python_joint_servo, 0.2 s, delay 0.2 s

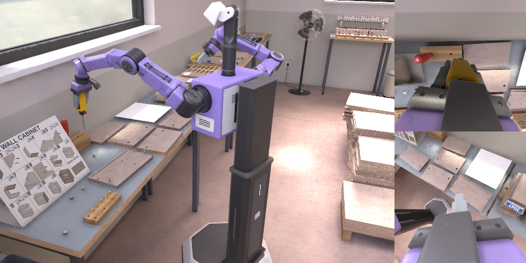R joints 142 84 65 113 -27 -89 -3, 459 -270 1176, 32 60 -73, 88 -47 0, 0. L joints 131 19 5 57 1 -69 23, 678 394 1044, 26 4 -96, 18 -98 1, 46. Torso joints 740. Base. Camera -860 1262 1663, 59 -69 -42, -75 -66 1
right.servo_j([2.481, 1.464, 1.135, 1.979, -0.471, -1.545, -0.055])
right.gripper.move(0.000)
left.servo_j([2.281, 0.337, 0.094, 0.991, 0.013, -1.202, 0.407])
left.gripper.move(0.046)
torso.move(0.740)
base.move(0.000, 0.000, 0.000)

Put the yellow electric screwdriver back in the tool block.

right.servo_j([2.482, 1.468, 1.135, 1.981, -0.470, -1.548, -0.055])
left.servo_j([2.236, 0.340, 0.029, 0.901, 0.045, -1.230, 0.550])
left.gripper.move(0.036)
